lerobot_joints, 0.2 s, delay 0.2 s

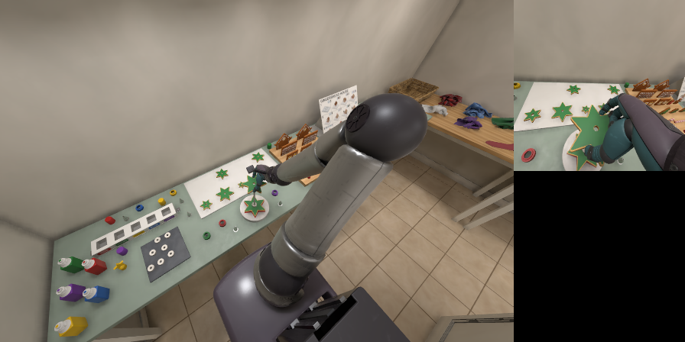R joints 80 29 46 134 -33 -10 27, 421 -148 245, 18 33 -93, 87 -49 0, 43, tips 15 7 124, 15 84 125, 6 45 63, -10 43 56, -22 42 51. Torso joints 848. Base. Camera 6 110 890, 55 -36 -76, -55 -84 0
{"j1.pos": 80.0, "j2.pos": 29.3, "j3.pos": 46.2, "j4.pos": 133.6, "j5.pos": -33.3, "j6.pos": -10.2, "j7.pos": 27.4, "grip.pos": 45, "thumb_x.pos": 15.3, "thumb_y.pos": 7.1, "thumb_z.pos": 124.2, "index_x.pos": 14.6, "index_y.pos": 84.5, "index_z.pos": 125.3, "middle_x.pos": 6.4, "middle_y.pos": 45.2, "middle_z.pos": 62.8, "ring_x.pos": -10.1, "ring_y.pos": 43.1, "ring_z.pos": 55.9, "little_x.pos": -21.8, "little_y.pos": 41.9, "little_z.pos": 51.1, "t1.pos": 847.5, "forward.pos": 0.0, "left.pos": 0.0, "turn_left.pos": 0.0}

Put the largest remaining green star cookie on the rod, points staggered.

{"j1.pos": 74.8, "j2.pos": 31.5, "j3.pos": 40.3, "j4.pos": 133.2, "j5.pos": -31.6, "j6.pos": -13.5, "j7.pos": 24.8, "grip.pos": 29, "thumb_x.pos": 15.6, "thumb_y.pos": 19.7, "thumb_z.pos": 124.2, "index_x.pos": 15.4, "index_y.pos": 71.7, "index_z.pos": 124.7, "middle_x.pos": 6.4, "middle_y.pos": 44.4, "middle_z.pos": 62.6, "ring_x.pos": -10.2, "ring_y.pos": 43.4, "ring_z.pos": 55.6, "little_x.pos": -21.4, "little_y.pos": 41.9, "little_z.pos": 51.2, "t1.pos": 847.5, "forward.pos": 0.0, "left.pos": 0.0, "turn_left.pos": 0.0}
